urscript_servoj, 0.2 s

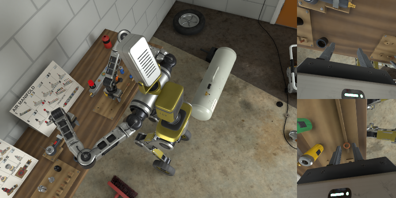R joints 121 -2 -122 107 -64 54 -2, 326 38 840, 0 -1 -100, -100 -4 0, 33. L joints 122 73 -110 104 102 -98 30, 399 375 957, 0 0 -100, 0 -100 0, 70. Torso joints 315. Base. Camera -395 591 2234, 32 -40 -86, -88 -46 -12
servoj([2.1151, -0.0273, -2.1321, 1.8679, -1.1095, 0.9350, -0.0277]) # right
rq_move(177) # right
servoj([2.1333, 1.2699, -1.9181, 1.8117, 1.7721, -1.7185, 0.5277]) # left
rq_move(94) # left
set_torso([0.315])
set_base([0.000, 0.000, 0.0000])

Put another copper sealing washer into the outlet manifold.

servoj([2.0989, -0.0383, -2.1484, 1.8659, -1.1288, 0.9168, -0.0171]) # right
set_base([0.000, 0.000, -0.0001])
